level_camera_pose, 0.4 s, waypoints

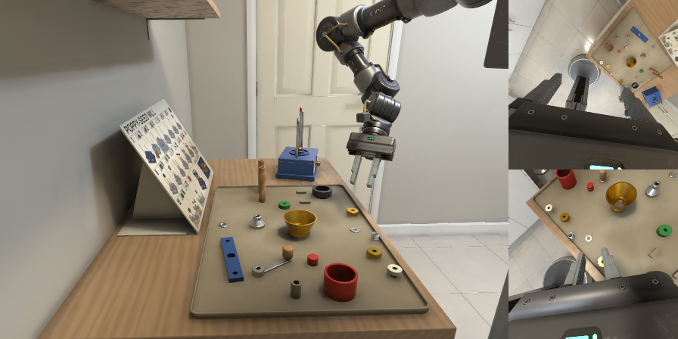R 266 310 778, -34 76 -55, -85 -1 52, 30. L 240 -157 423, 0 100 0, -51 0 86, 110. Base. Camera 1275, 0 34 94, 100 1 0
R567577444466576445415499552030 L560461356500600500449500586110 B500500500

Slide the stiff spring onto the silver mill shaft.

R569590421485577437403500524030
